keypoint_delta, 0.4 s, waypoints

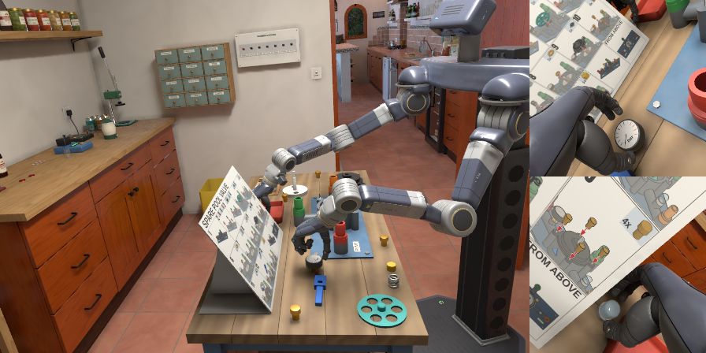R -85 627 1270, -1 100 0, -99 -1 -14, 36, tips 15 21 124, 24 72 125, 6 72 126, -10 40 66, -21 39 60. L 83 606 980, -1 100 0, 81 1 -58, 57, tips 15 -11 124, 23 -82 125, 6 -82 125, -10 -40 66, -21 -39 60. Base. Camera 659, -3 34 94, 100 10 0

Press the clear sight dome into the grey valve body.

R500514499496500501505500502t500502501i500498500m500498500r500499500l500500499 L500500500496501503503501497t500500500i500500500m500500500r500500500l500500500 B500500500
